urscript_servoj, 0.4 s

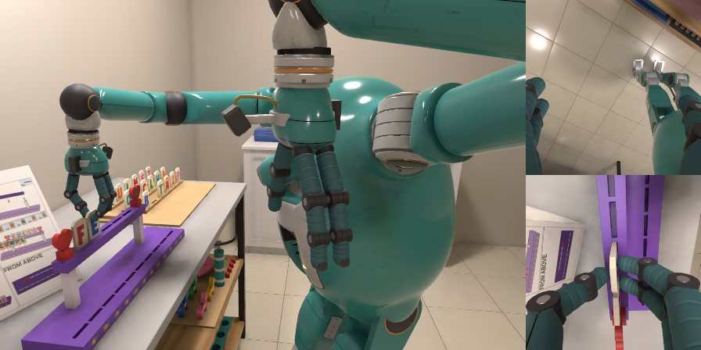R joints 90 42 -62 79 85 -98 -98, 543 -125 190, 3 -2 -100, -88 47 -4, 9, tips 0 -13 145, 12 13 147, -12 13 146. L joints 113 112 -77 131 -60 99 -45, 272 354 325, 0 0 -100, 0 -100 0, 126, tips 0 75 145, 12 -74 147, -12 -74 147. Torso joints 478. Base. Camera 431 703 488, -31 -91 -27, -95 32 0
servoj([1.5639, 0.7378, -1.0798, 1.3713, 1.4756, -1.7107, -1.7141]) # right
rq_move(237) # right
set_thumb([0.000, -0.013, 0.145]) # right
set_index([0.012, 0.013, 0.147]) # right
set_middle([-0.012, 0.013, 0.146]) # right
servoj([1.9736, 1.9564, -1.3522, 2.2822, -1.0476, 1.7272, -0.7853]) # left
rq_move(0) # left
set_thumb([0.000, 0.075, 0.145]) # left
set_index([0.012, -0.074, 0.147]) # left
set_middle([-0.012, -0.074, 0.147]) # left
set_torso([0.478])
set_base([0.000, 0.000, 0.0000])

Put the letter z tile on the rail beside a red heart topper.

servoj([1.6200, 0.7929, -1.0669, 1.3954, 1.5325, -1.7649, -1.7104]) # right
rq_move(212) # right
set_thumb([0.000, -0.019, 0.145]) # right
set_index([0.012, 0.019, 0.147]) # right
set_middle([-0.012, 0.019, 0.146]) # right
servoj([1.9695, 1.9530, -1.3564, 2.2821, -1.0502, 1.7238, -0.7847]) # left
set_torso([0.479])
